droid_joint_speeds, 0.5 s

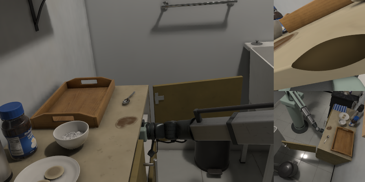R joints 30 70 119 119 116 -35 -111, 867 -347 733, 100 1 -5, 0 -98 -20, 94. Camera 641 458 1277, 15 -90 -41, -99 -12 -8

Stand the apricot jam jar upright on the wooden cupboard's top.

[-0.02, 0.04, 0.008, 0.008, -0.95, 0.20, 0.51, 0.00]
